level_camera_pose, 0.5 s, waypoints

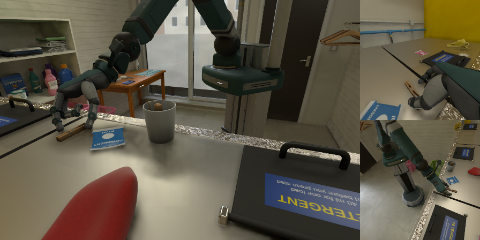R -234 186 387, 9 74 -67, -99 0 -13, 27, tips 15 18 124, 15 76 125, 7 44 74. Camera 1489, -1 42 91, 100 2 0
R441547347509574433401500487027t500500500i500500500m500500500

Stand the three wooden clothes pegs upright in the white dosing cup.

R442547348509574433401500487020t499505500i500495500
